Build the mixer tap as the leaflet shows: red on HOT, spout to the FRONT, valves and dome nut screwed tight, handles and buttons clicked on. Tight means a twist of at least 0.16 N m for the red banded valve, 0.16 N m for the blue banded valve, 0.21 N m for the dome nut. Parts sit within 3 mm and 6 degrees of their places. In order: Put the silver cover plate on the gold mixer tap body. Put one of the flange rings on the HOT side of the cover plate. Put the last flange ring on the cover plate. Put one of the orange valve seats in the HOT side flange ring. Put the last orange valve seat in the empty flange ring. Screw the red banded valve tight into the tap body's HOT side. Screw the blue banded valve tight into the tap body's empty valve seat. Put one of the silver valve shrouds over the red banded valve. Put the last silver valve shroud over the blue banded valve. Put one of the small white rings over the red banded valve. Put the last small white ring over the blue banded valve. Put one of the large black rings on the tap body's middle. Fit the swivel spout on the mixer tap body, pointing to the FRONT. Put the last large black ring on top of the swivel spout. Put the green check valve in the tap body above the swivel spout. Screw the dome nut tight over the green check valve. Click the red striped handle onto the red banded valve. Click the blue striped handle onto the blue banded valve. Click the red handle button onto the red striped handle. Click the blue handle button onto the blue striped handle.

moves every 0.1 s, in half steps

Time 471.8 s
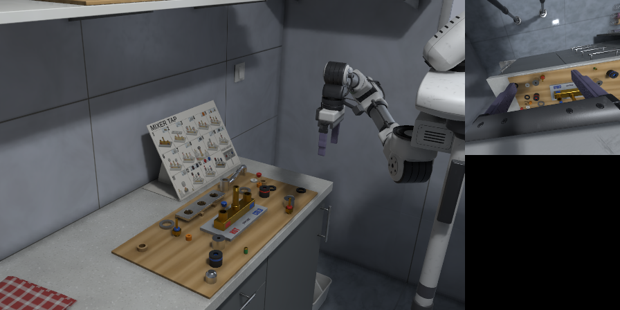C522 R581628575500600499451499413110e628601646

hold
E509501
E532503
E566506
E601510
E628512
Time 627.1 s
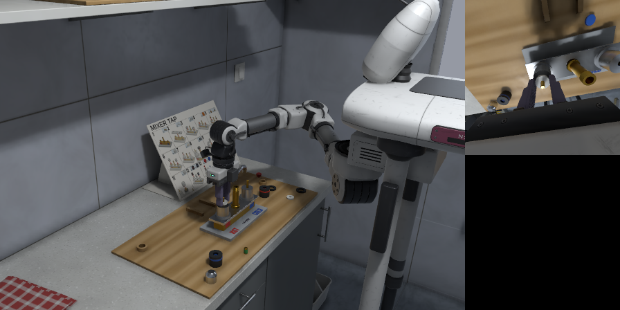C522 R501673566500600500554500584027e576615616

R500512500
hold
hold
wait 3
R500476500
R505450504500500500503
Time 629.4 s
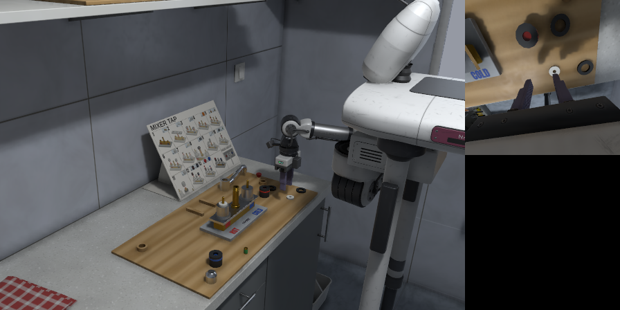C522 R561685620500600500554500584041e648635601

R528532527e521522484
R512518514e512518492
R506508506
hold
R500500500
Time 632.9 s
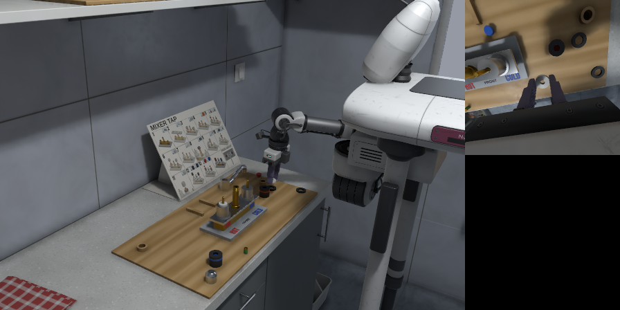C522 R545674611491599506554500584027e636630608

R406444440507500514500e416470536
R413458445506500513500
R438484460504500509500
R462504475503500505500
R482512490502500503500
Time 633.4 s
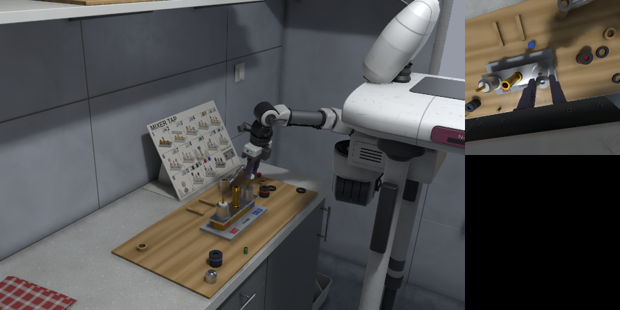C522 R524665597482598512554500584027e619624615

R492506496
hold
R500502500
hold
hold
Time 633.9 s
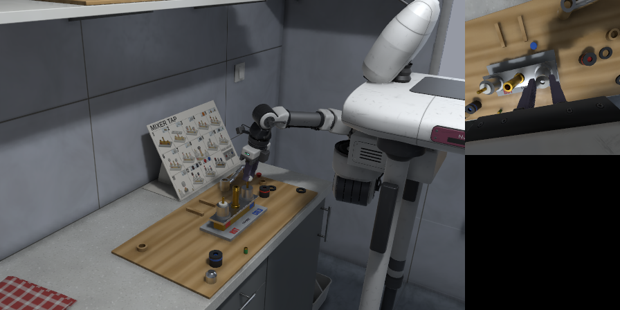C522 R523666597481598512554500584027e618624615

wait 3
R501504502
R501508502
R500508500
R498506501
R497504502
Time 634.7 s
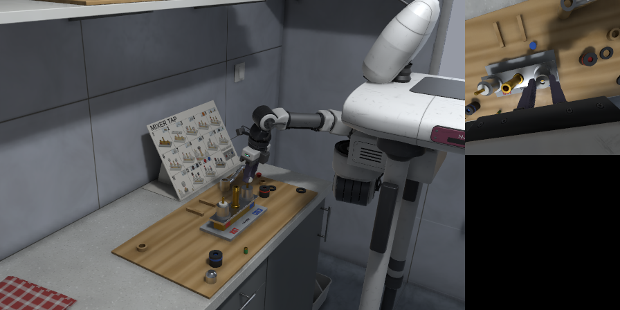C522 R523667597481598512554500584027e619625615

R495504503
R496504501498500497500
R498504501493500490500
R500506500486500478500
R500506500479500468500
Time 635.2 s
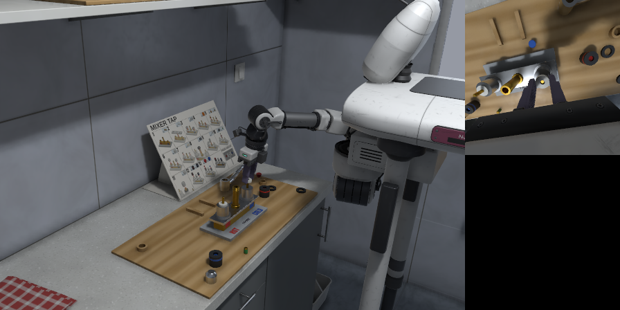C522 R522668597486599509554500584027e615624616

R502502499485500477500
R502500499
hold
R500500500500500500500
hold
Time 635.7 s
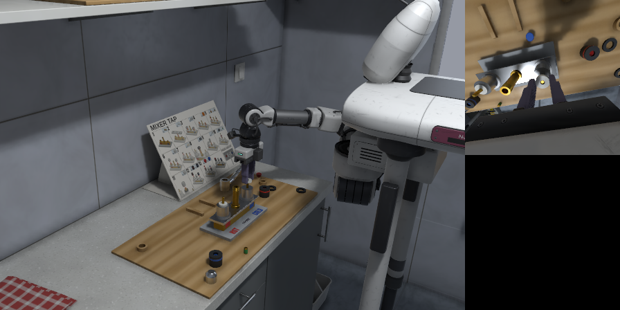C522 R522669597499600500554501584027e610622617

hold
R500514500
R500526500500500500511
R500530500
R500522500
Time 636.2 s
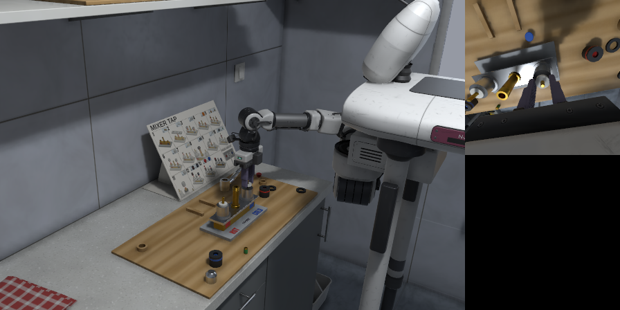C522 R522673597499600500554501584027e610624617

R500512500
hold
hold
hold
hold
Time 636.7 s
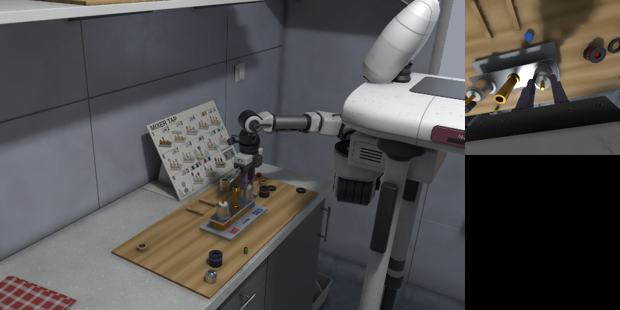C522 R522674597499600500554501584038e610625617

hold
hold
R500478500
R503456505500502500512
R518446531500510500500
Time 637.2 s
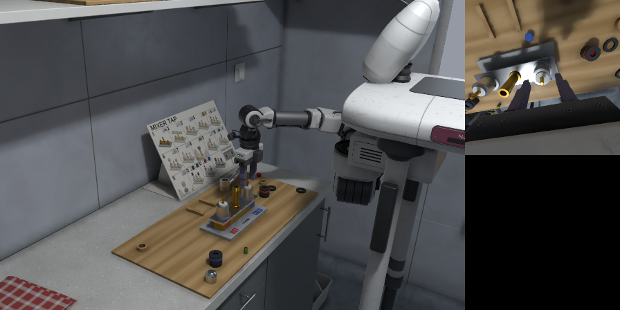C522 R523669598499600500555501584050e610623617

R535456561499520498500e544464483
R550484587499528498500e564466477
R558512599500534500500e568486477
R560536602500536500500e562512481
R557546601502534499500e551526486
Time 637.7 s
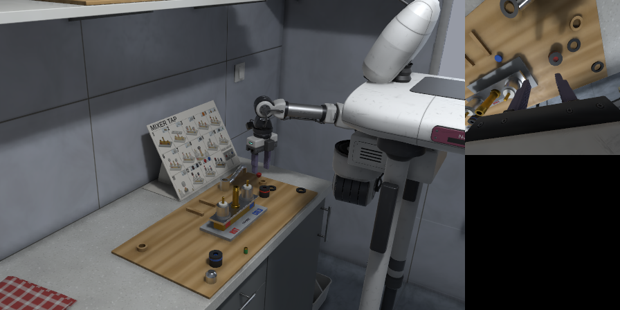C522 R536669621500600499575501566050e624619612

R555556598502532499500
R553562592502530499500
R546570577500528500500
R535572561501522502500
R520560537503514501500
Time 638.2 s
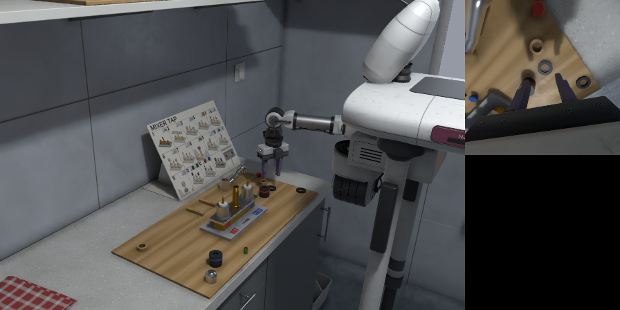C522 R548686641500600500589501546050e632627610

R509540518
R502520506
R501510502
R500504500
hold
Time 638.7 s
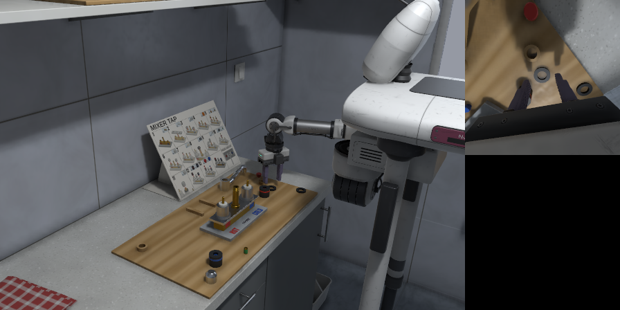C522 R549690642500600501589500545050e633630610

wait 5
R499510498
R499520498
R499526498
R499526498
R499526498
